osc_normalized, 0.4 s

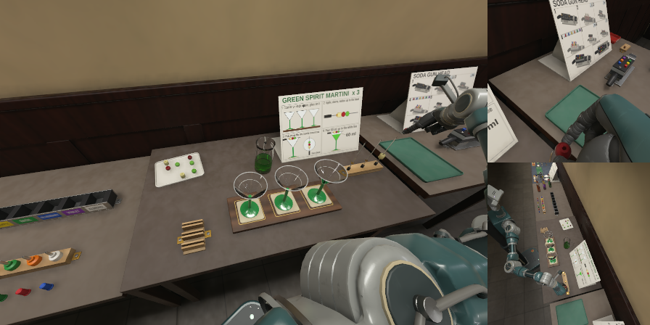R 155 -850 1051, 42 -3 -91, -9 -100 0, 6, tips 16 32 124, 16 61 125, 7 45 63, -10 43 56, -22 42 51. Base. Head -38 46. Camera 113 -57 1419, 55 -42 -72, -61 -79 0

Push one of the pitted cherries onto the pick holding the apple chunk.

[-0.002, -0.008, -0.011, 0.000, 0.000, 0.000, 1.00, 0.000, 0.000, 0.000, 0.000, 0.000, 0.000, 0.000, 0.000, 0.000, 0.000, 0.000, 0.000, 0.000, 0.000, 0.000, 0.000, 0.000, 0.000, 0.000, 0.000]
